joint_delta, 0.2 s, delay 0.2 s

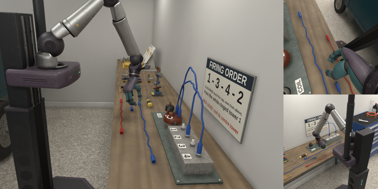R joints -18 50 11 102 146 -48 11, 464 126 910, 37 9 -93, -62 -72 -32, 30, tips 15 24 124, 24 69 126, 7 70 125, -10 40 66, -22 40 59. Torso joints 798. Base. Camera 524 -989 1329, -3 95 -32, 100 5 5

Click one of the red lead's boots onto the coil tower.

R574615732372546328626501t500500500r500500500l500500499 B500500500
